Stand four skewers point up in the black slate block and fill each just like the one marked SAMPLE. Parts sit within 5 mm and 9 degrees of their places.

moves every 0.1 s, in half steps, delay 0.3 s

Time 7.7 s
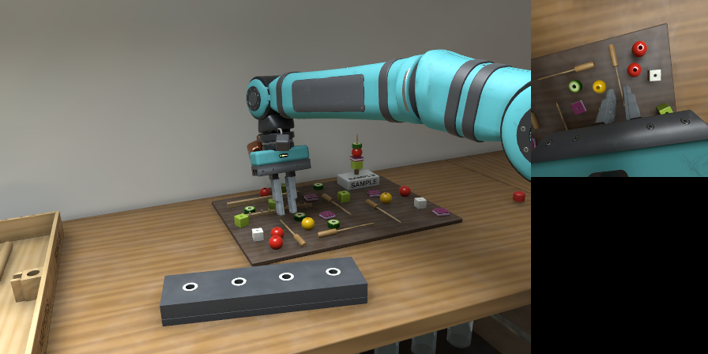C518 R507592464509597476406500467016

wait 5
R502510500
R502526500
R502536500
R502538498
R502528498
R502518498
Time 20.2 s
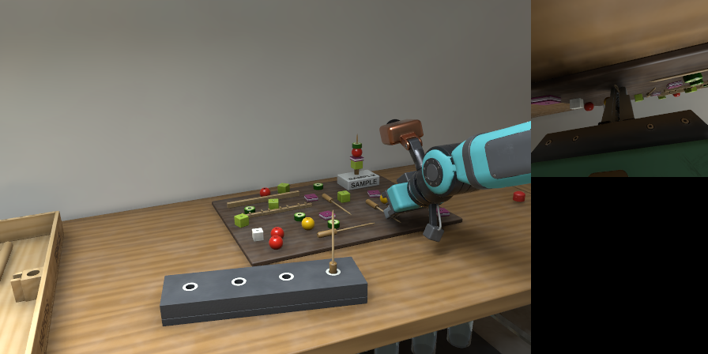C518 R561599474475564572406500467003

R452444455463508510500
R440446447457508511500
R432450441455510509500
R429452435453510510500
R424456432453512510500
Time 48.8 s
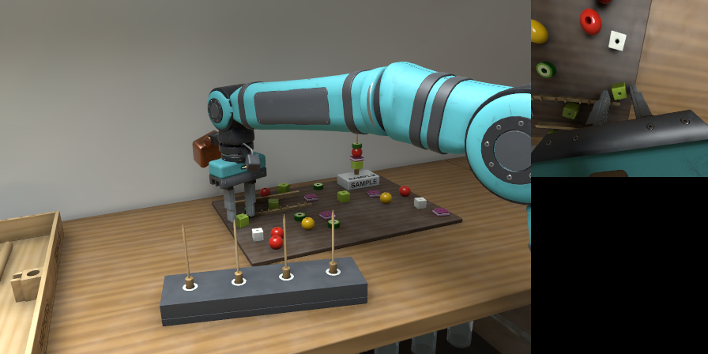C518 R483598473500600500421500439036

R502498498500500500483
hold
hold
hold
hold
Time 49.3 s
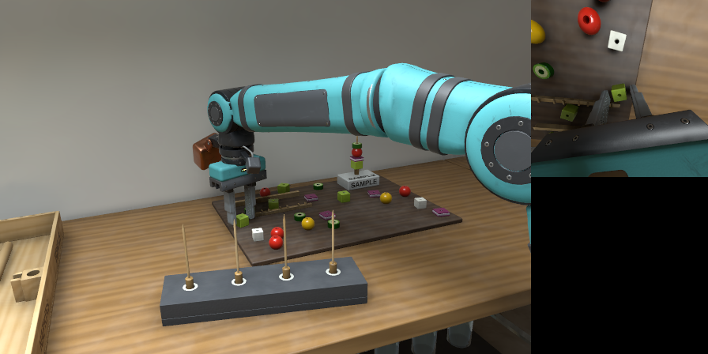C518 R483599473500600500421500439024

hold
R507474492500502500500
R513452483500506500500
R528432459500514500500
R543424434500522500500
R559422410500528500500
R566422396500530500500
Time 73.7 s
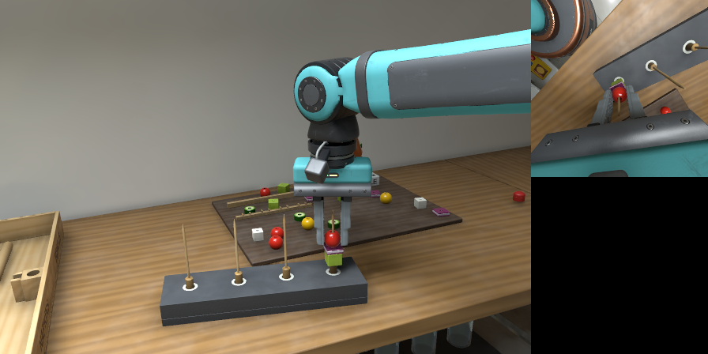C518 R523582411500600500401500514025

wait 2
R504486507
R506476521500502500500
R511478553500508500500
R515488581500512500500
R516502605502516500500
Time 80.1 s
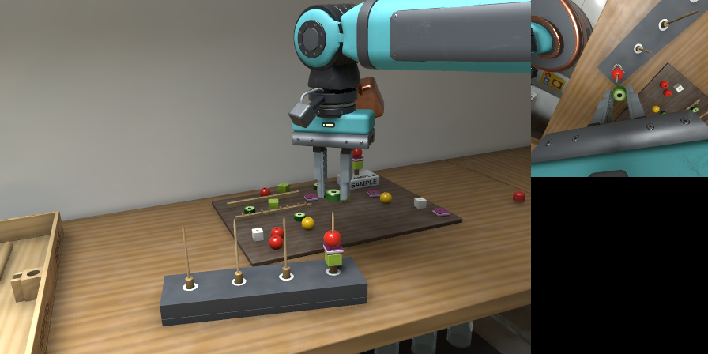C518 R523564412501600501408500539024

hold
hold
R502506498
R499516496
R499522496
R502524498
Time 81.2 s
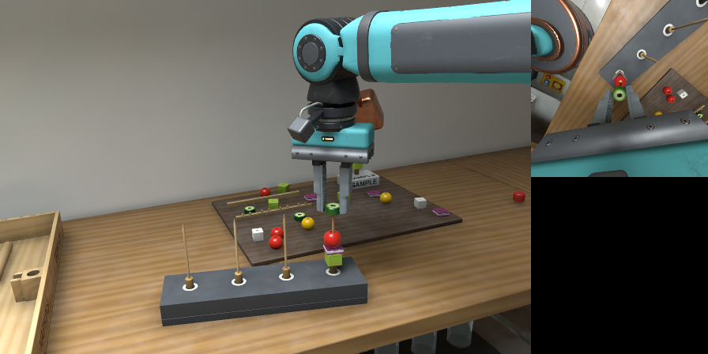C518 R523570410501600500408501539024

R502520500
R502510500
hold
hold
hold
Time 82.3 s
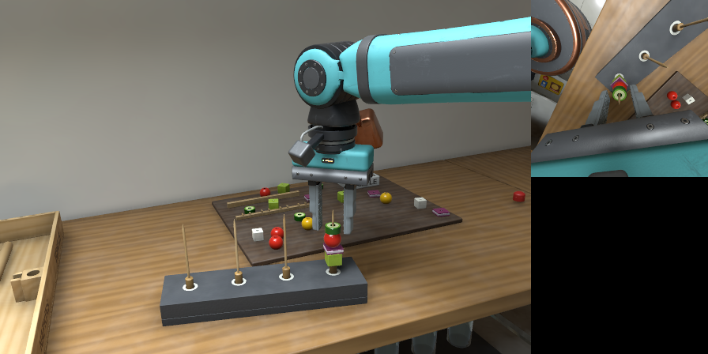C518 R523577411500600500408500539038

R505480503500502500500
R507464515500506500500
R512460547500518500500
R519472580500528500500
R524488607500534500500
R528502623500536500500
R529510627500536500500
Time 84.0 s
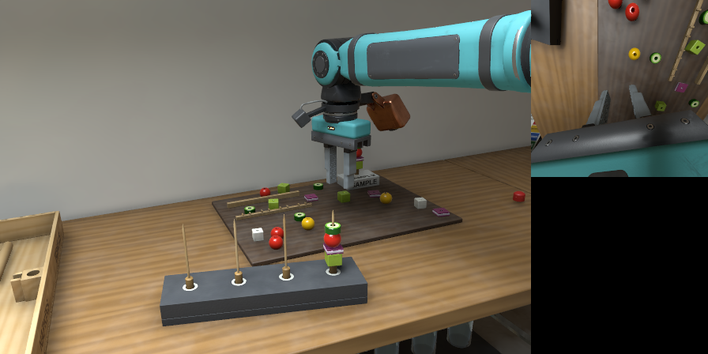C518 R535579468500600500442500581035

R526538603502530500500
R522536583502528500500
R516534566502524500500
R511532543500516500500
R507526525
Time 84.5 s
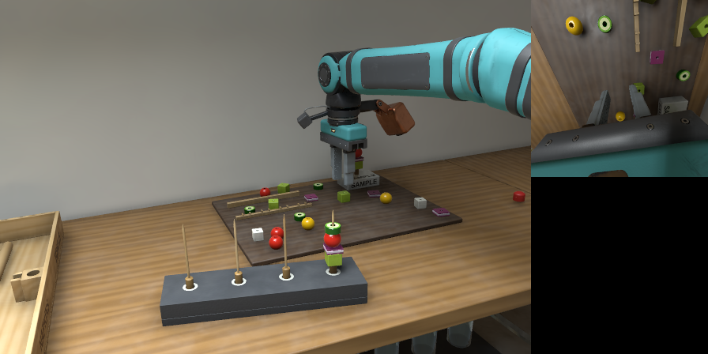C518 R540587492500600500463500593035

hold
R503506504
R502500500
hold
hold
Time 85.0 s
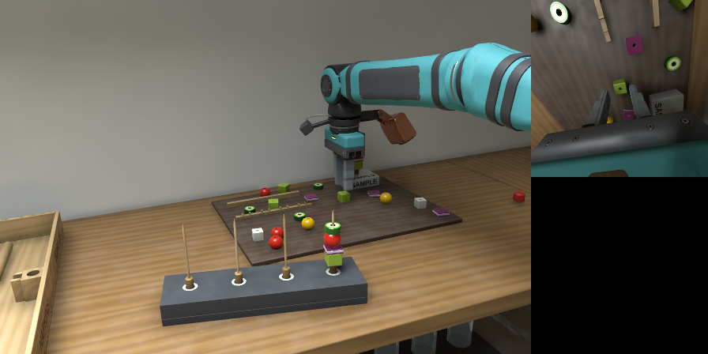C518 R542593500500600499471501596035

hold
R502506498
R502516498
R502524500
R502524500
R504518497
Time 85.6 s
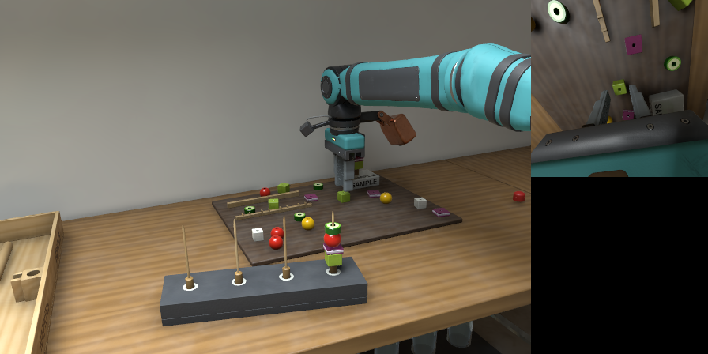C518 R542594500500600500471500596035

R504510497
R502504498
hold
R502500498502500500484
hold
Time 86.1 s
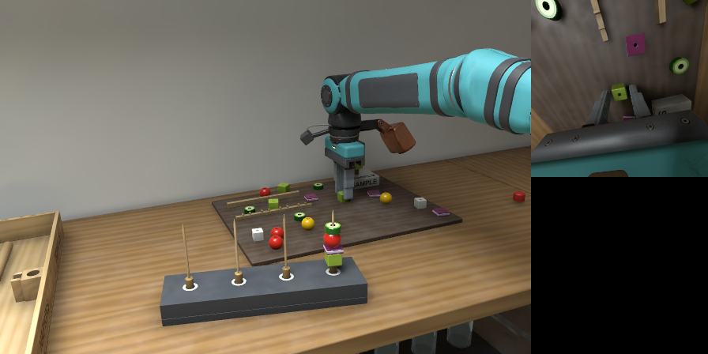C518 R542598500500600500471501596035

hold
hold
hold
hold
R501476496
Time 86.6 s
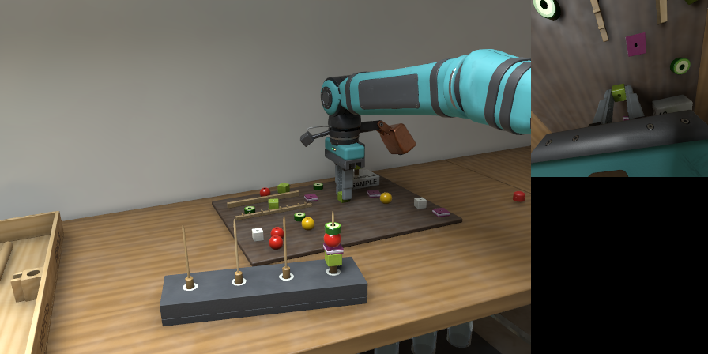C518 R542599500500600500471500596022

R498454490500498500500
R490432471500486502500
R482424451500472502500
R474422426500462500500
R467424409500456500500
R462430398500454500500
R459434390500454500500
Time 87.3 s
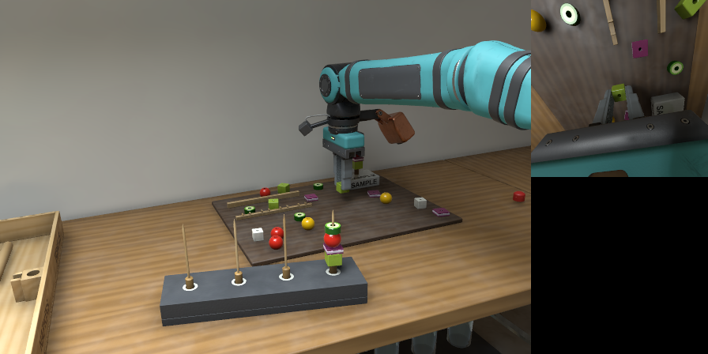C518 R540589495500600500462500593022

R458438386500454500500
R455440383498454500500
R455444381498452500500
R454446379498454500500
R454450379500454502500
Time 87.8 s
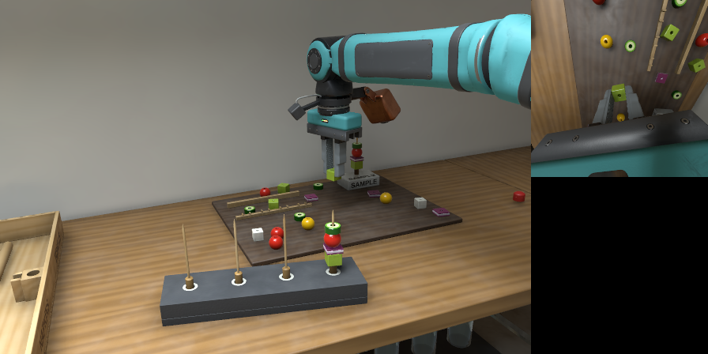C518 R530574471500600501432500573022

R454452379500454502500
R454454379500452502500
R454458377498452500500
R454462379498454500500
R455466381498454500500
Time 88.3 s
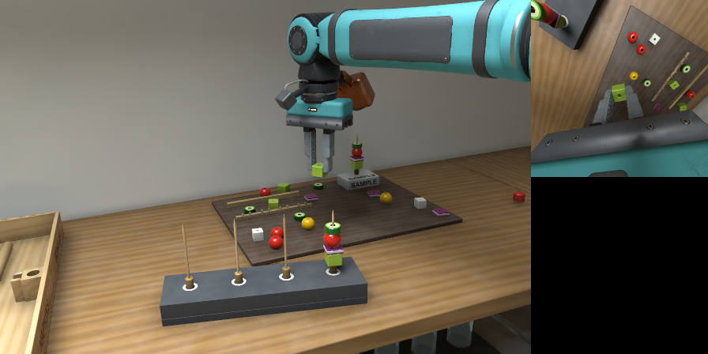C518 R520564447500600501411500546022

R456472387498454500500
R459480390498454500500
R463490403500456502500
R470498414500460502500
R476508434498466502500
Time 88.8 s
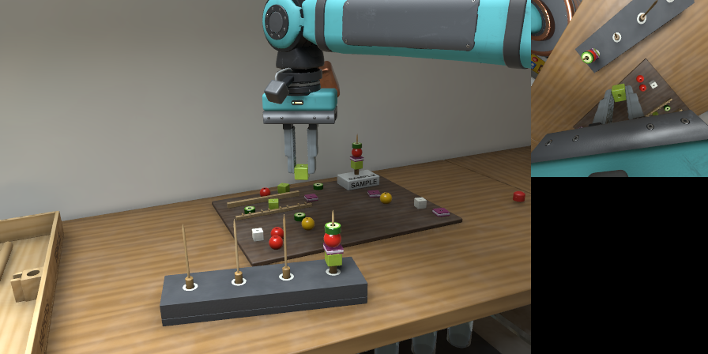C518 R510558423501600500401501514022

R482516451498472500500
R490522469
R496522480
R500516490
hold
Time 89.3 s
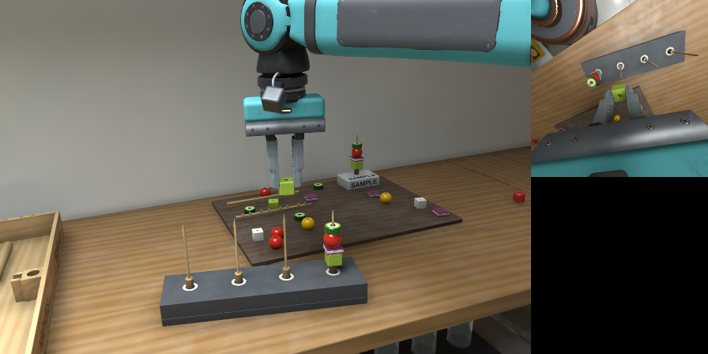C518 R505560409500600500401500490022

hold
hold
hold
R502506500
R504514499
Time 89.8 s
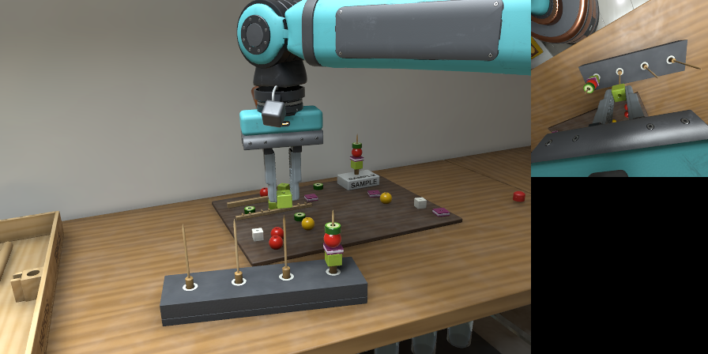C518 R505562408500600500401500489022

R504522497
R504524497
R502528498
R502534498
R502548498
R502558498
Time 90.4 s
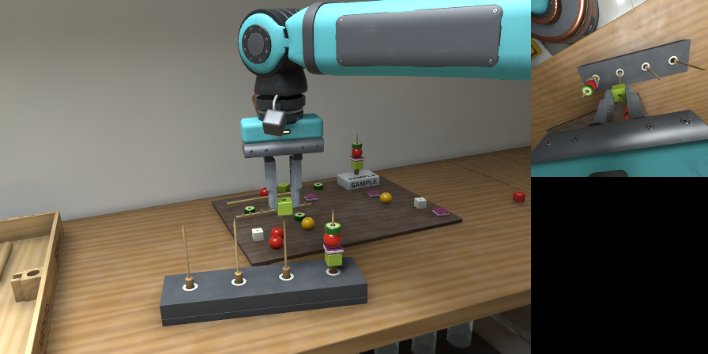C518 R505566408500600500401500489022

R502568498
R502570498
R502564498
R502554498
R502538500
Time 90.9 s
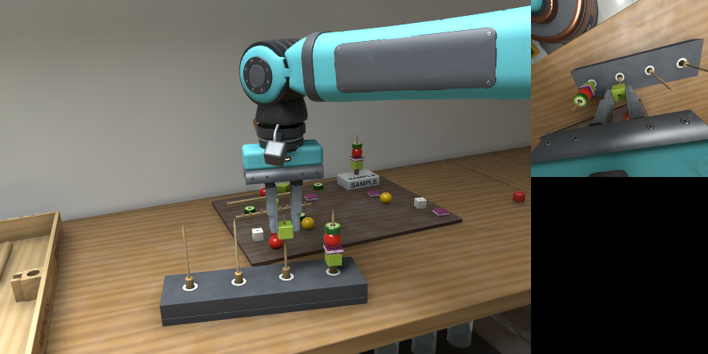C518 R505579408500600500401500489022

R502524500
R504512499
R504504497
hold
hold
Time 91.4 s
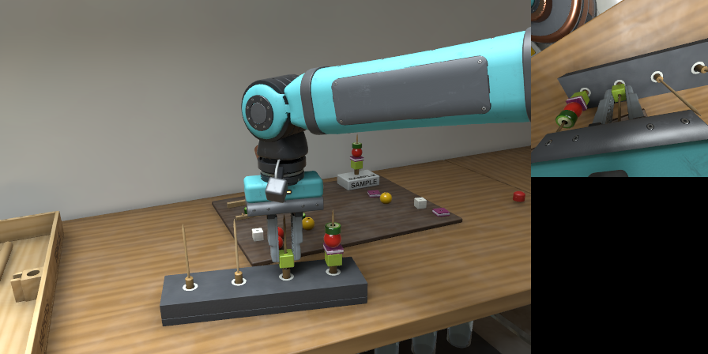C518 R504588408500600500401500489022

hold
R502498498500498500514
hold
hold
R502496500
hold
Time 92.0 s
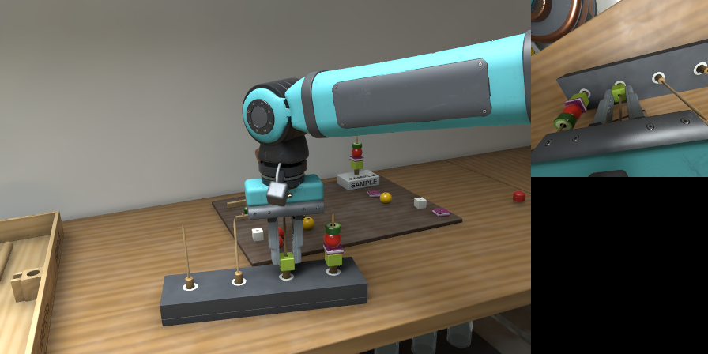C518 R505588408500600500401500488036

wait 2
R506478507
R510462520
R523456550
R540462582
R555476605
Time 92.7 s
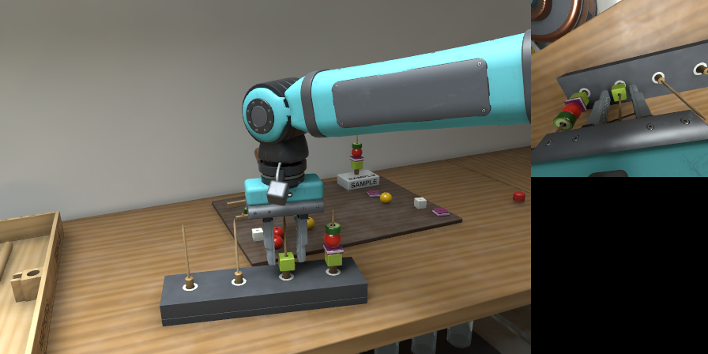C518 R505586410500600500401500488036

R569484616
R579490616502498500500
R587494615
R595498611
R600500606502498500503
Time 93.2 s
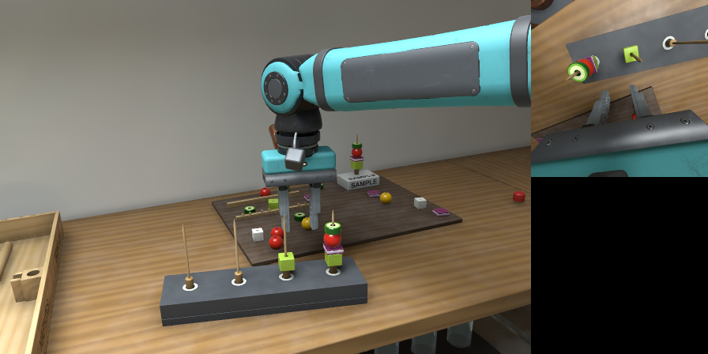C518 R514581428500600499401500488036

R607504600
R611506593
R618508586
R621510581
R626512574502498500500
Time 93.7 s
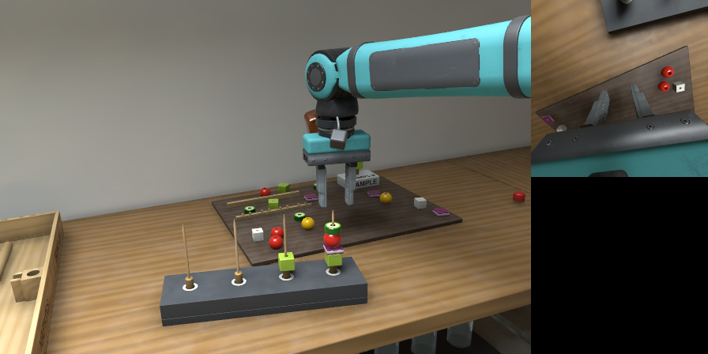C518 R536582452500600500401500487039

R630514567
R633516558
R635518551
R629520540
R619522532500498498500
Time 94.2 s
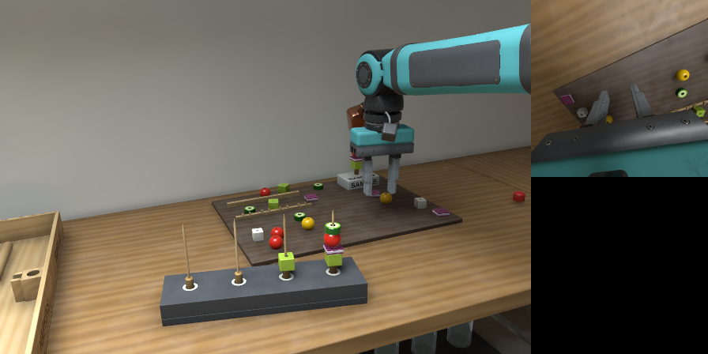C518 R559584467499600500401499486039

R600524520
R582526513
R557526507
R535522503502500500500
R518514500
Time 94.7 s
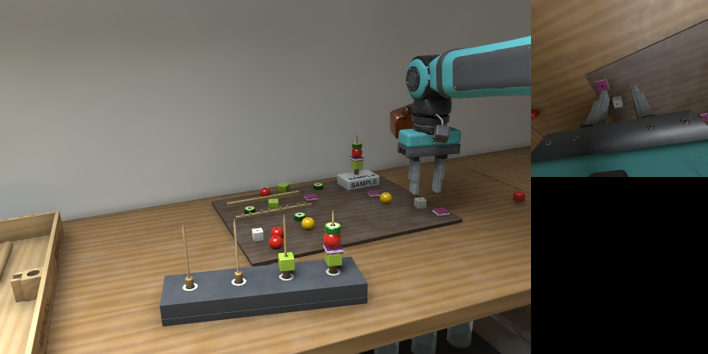C518 R585590475500600499401499485039

hold
hold
hold
hold
hold
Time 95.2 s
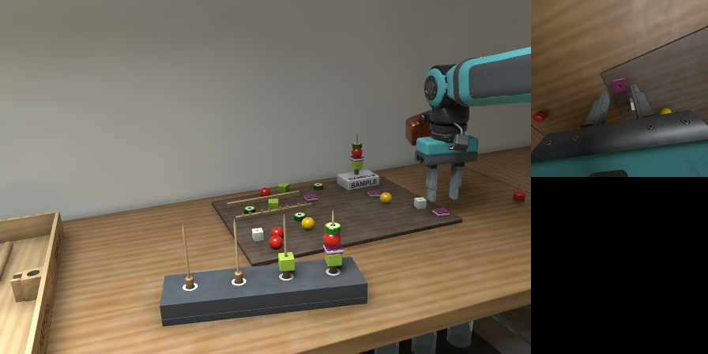C518 R590593475500600500401500485039

hold
R497498496
hold
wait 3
R502510500
R502524500
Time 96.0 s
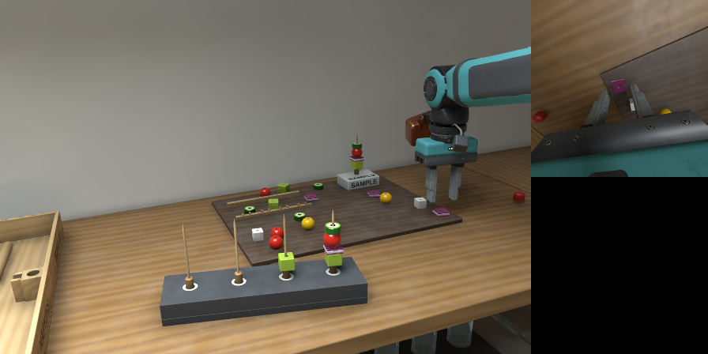C518 R589593475500600500401500485039

R502534500
R502534498
R500526498
R500518498
hold
R502504498
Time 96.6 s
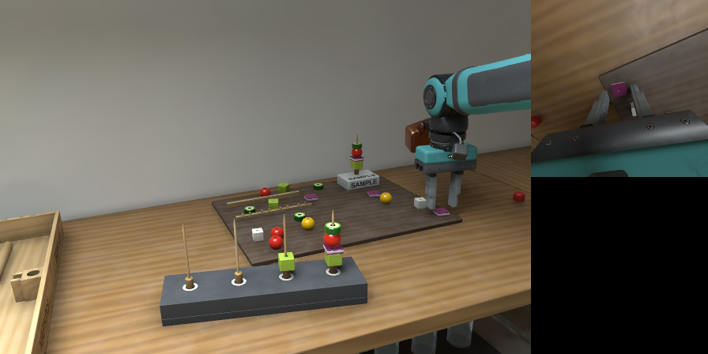C518 R589599475500600500401500485039

hold
R502498498500500500484
hold
hold
hold
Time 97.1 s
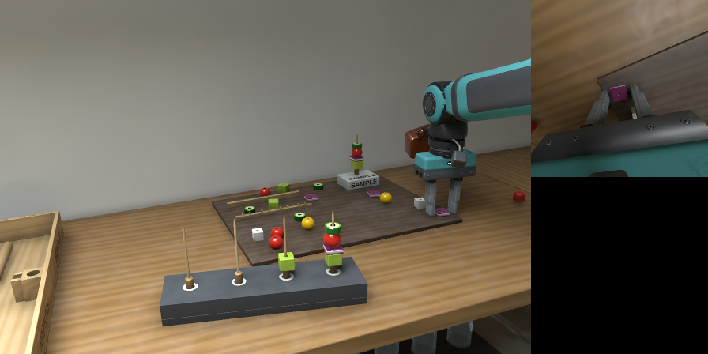C518 R589601475500600500401500485039

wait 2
R494478493
R485458487
R460442467
R436438448
R416440430
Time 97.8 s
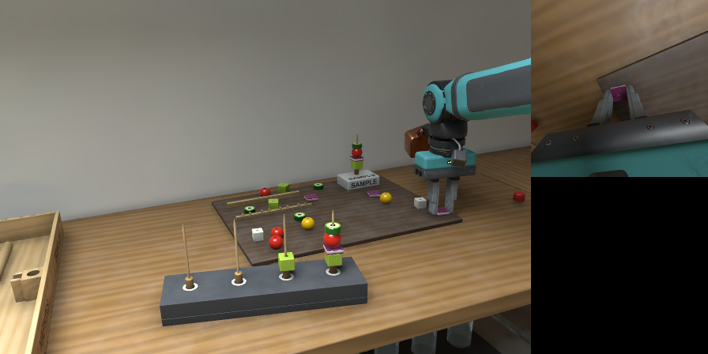C518 R588598475500600500401500485025

R404442422500502500500
R399446419
R397448417
R397450415
R396452413498502502500
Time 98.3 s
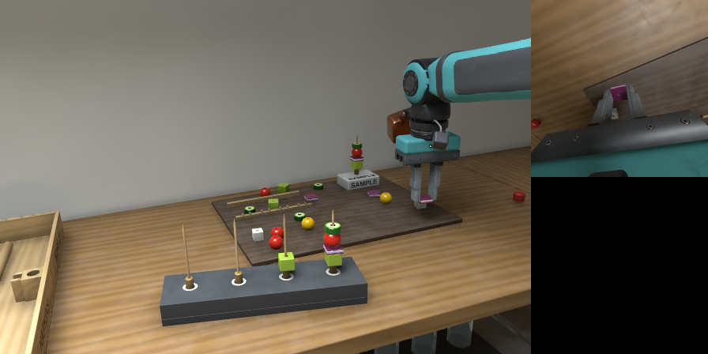C518 R572586462500600500401500486025

R396454413
R396456413
R394456414500502500500
R394458412
R392460412
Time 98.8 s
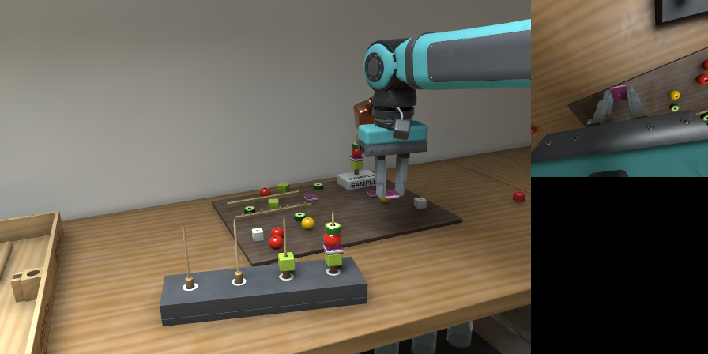C518 R550577444500600500401500487025

R394460412498502502500
R394464412
R394466414
R399470417
R406476424
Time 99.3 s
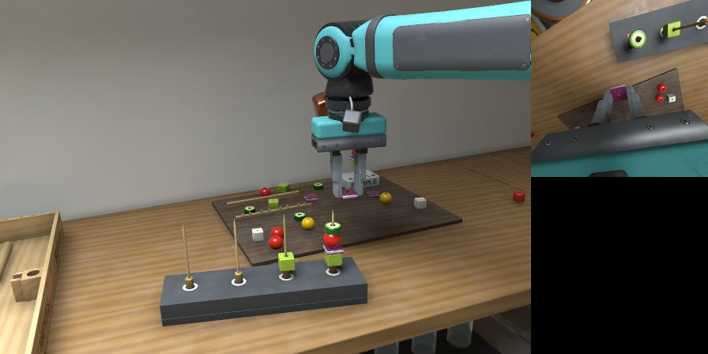C518 R528569427500600500401501488025

R421482435
R436486446
R453492459
R467496470
R482498481
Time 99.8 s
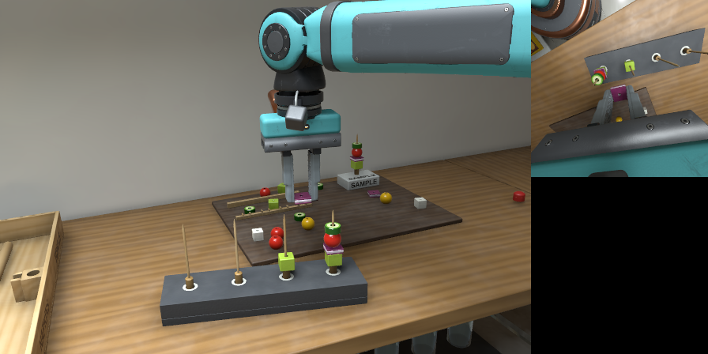C518 R509564412500600500401500488025

R492498491
hold
hold
hold
hold
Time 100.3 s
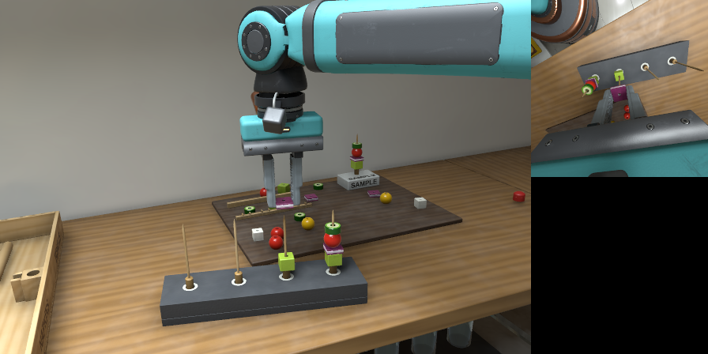C518 R504564408500600500401500488025

hold
R504496497
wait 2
R504506499
R504514499
R504522497
R502524498
R502530498
R502536498
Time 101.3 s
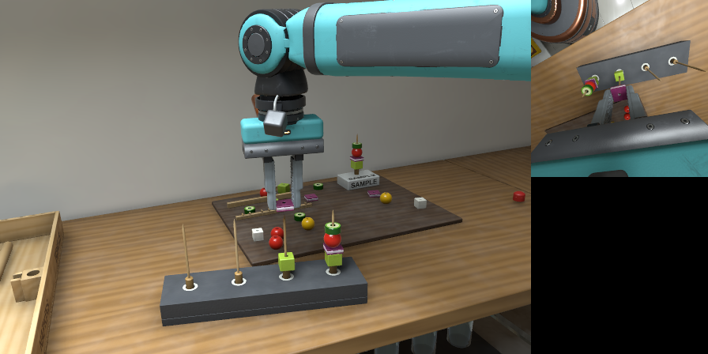C518 R505567408500600500401500488025

R502552498
R502562498
R502564498
R502556498
R504542497
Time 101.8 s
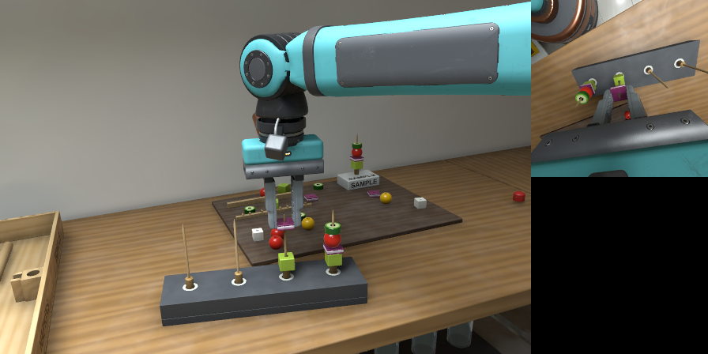C518 R505576408500600500401500488025

R504526499
R504514499
R502504500
hold
hold
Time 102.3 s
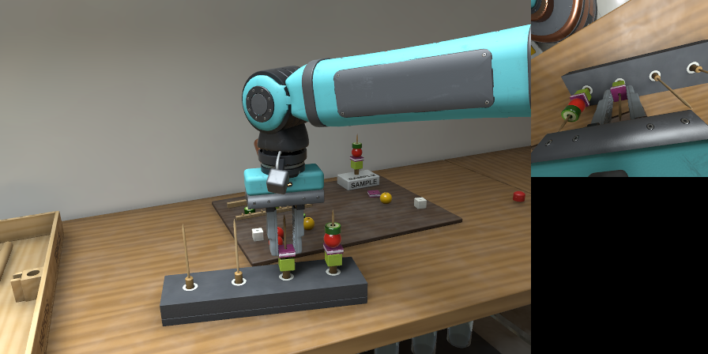C518 R505585408500600500401500488025

R502496498500500500514
hold
hold
hold
hold
hold
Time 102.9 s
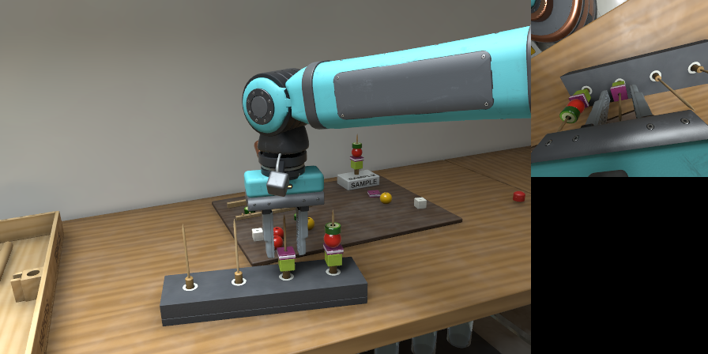C518 R505585408500600500401500488039

R502484508
R499474525
R495476556
R492490588
R491504612
R491516622
R492524618502500500500
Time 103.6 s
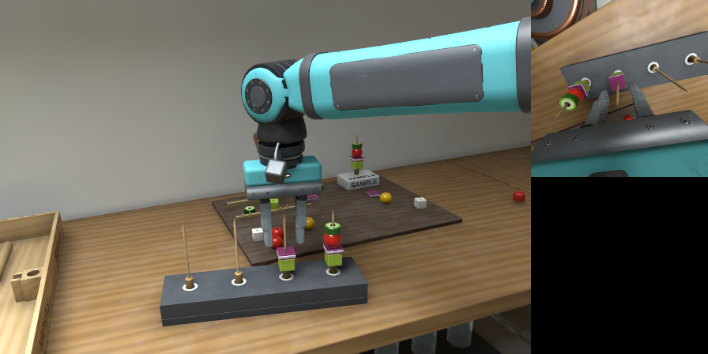C518 R504582416500600499401500488039

R491530606
R493534585
R495538564
R500536539
R500528520
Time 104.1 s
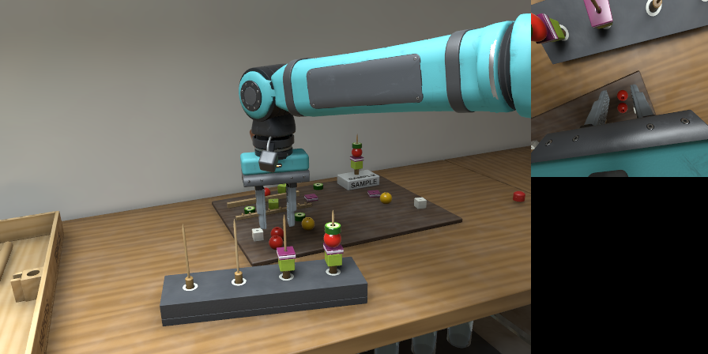C518 R501587439500600499401500488039

R501516506
hold
hold
hold
hold
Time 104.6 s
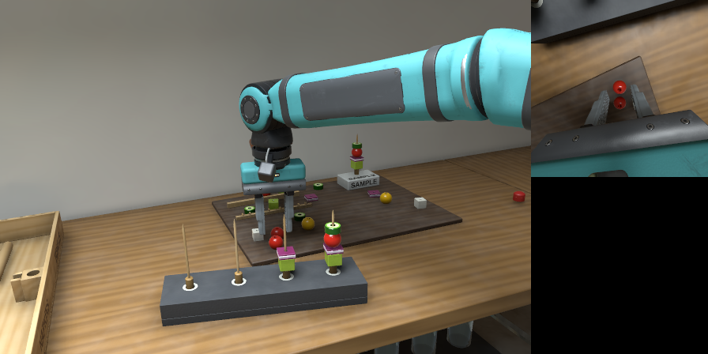C518 R501593445500600500401500488039

R502510500
R502522500
R502532500
R502530498
R502522498
R502514498
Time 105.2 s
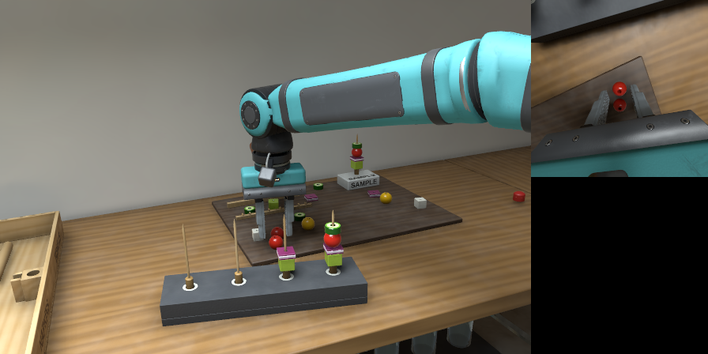C518 R501597445500600500401500488039

R502506498
R502502498
hold
R502498500500500500497
hold
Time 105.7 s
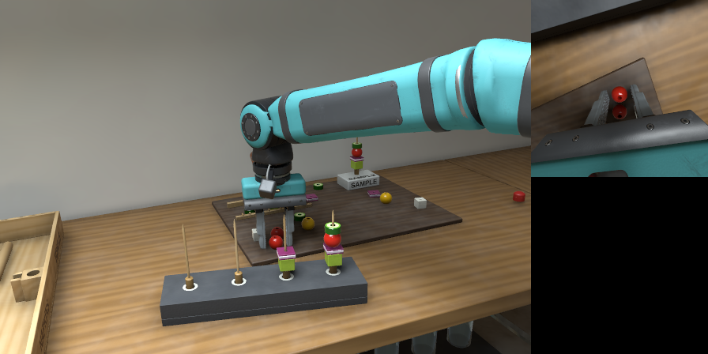C518 R501600445500600500401500488039

R502498500500500500497
hold
R502496498500500500497
hold
R502496498500500500497
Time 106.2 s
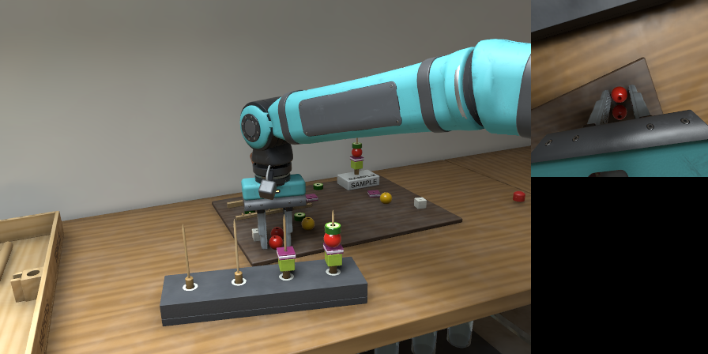C518 R501600445500600500401500488030

hold
R504498497500500502497
hold
hold
hold
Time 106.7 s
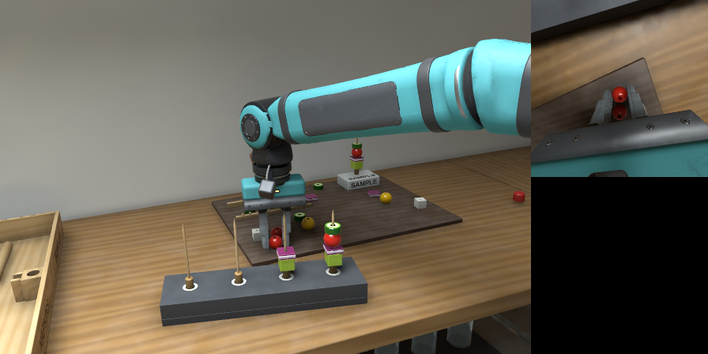C518 R501600445500600500401500488026

R502476498
R501450494
R502420481500496500500
R506404462500492500500
R508396439500486500500
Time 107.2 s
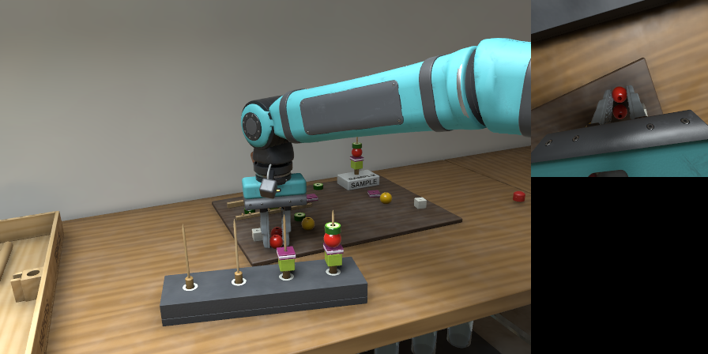C518 R501597445500600500401500488025

R510396420500480500500
R511402406500478500500
R513410397500476500500
R513422397500478500500
R512434401500478500500
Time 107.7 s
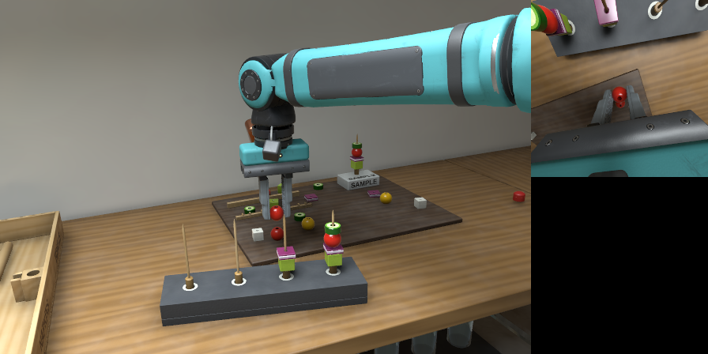C518 R502576430500600500403500476025

R510450412500484500500
R509466425498488500500
R509478443
R506488460498496500500
R505492474
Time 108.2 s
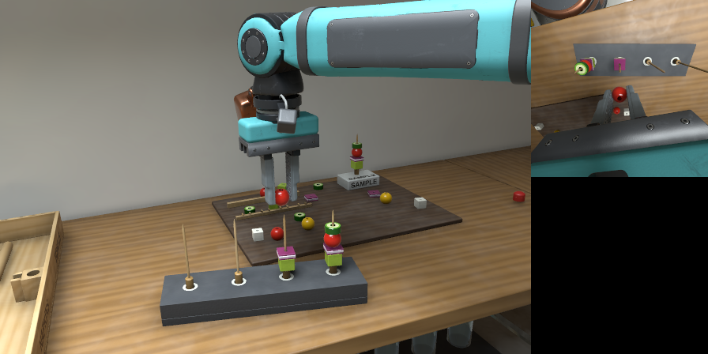C518 R504565413500600501406500465025

hold
hold
hold
hold
R502506498
